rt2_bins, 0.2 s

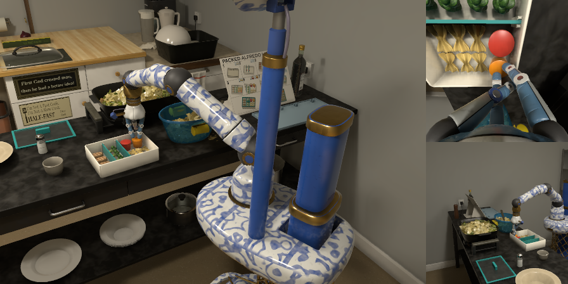R 659 -8 895, 2 0 -100, 69 -73 1, 28, tips 0 34 130, 14 12 155, -12 7 155. Base. Camera -487 912 1690, 54 -68 -50, -78 -63 2

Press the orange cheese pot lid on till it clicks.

0 127 119 143 129 129 127 206 128 128 128 129 128 128 131 127 127 128 128 128
